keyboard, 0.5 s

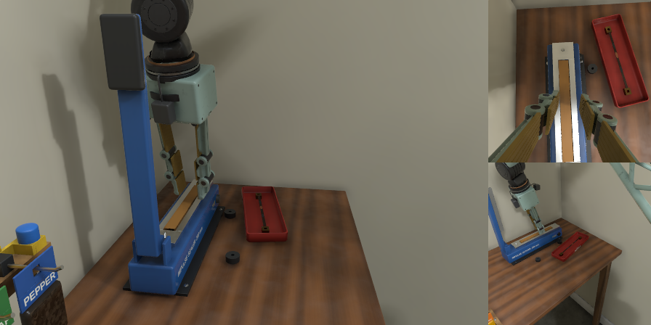R -107 285 705, 5 96 27, 95 5 -32, 40. Camera 400, 0 32 95, 100 -1 0

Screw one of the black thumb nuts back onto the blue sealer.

> d37 f2 w33 k5 e37 j9
